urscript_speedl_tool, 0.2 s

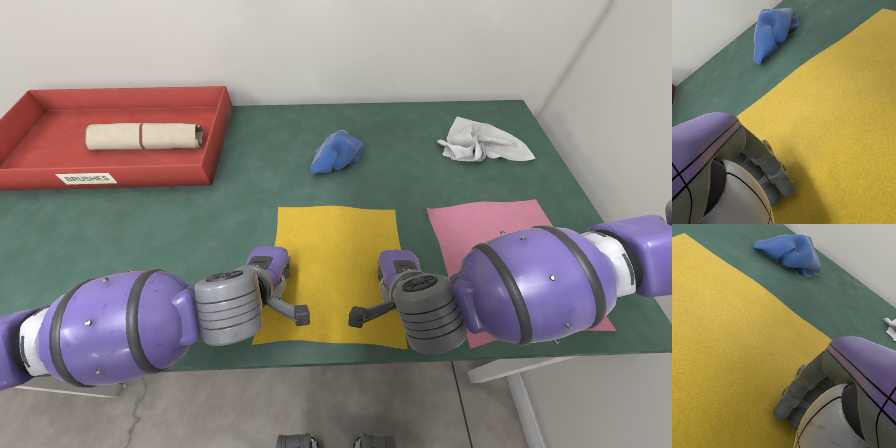R 94 530 210, 0 100 0, 3 0 100, 34, tips 15 22 124, 21 71 125, 4 72 125, -12 71 121. L -105 530 217, 0 100 0, -4 0 -100, 34, tips 15 -22 124, 21 -71 125, 4 -72 125, -12 -72 122. Base. Head 0 56. Camera 547, 0 83 56, 100 0 0

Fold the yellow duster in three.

speedl(in_tool([0.000, 0.000, 0.014, 0.00, 0.00, 0.00]), a=5) # right
rq_move(166) # right
set_thumb([0.000, 0.000, 0.000]) # right
set_index([0.000, 0.000, 0.000]) # right
set_middle([0.000, 0.000, 0.000]) # right
set_ring([0.000, 0.000, 0.000]) # right
speedl(in_tool([0.000, 0.000, 0.012, 0.00, 0.00, 0.00]), a=5) # left
rq_move(165) # left
set_thumb([0.000, 0.000, 0.000]) # left
set_index([0.000, 0.000, 0.000]) # left
set_middle([0.000, 0.000, 0.000]) # left
set_ring([0.000, 0.000, 0.000]) # left
set_base([0.000, 0.000, 0.00])
set_head([0.00, 0.00])
